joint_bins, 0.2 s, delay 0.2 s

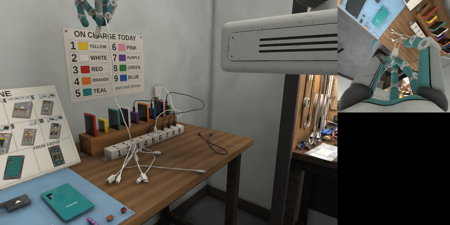R joints -26 13 103 0 63 126, 512 222 455, 1 0 -100, -17 -99 0, 0, tips 0 2 140, 48 -16 147, 5 9 146, -5 11 147, -10 -1 147. Torso joints 851. Base. Camera -31 560 354, 65 -72 -23, -74 -67 -1

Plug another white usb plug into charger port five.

134 116 142 128 125 122 4 128 128 128 128 128 128 128 128 128 128 128 128 128 128 128 128 128 128 128
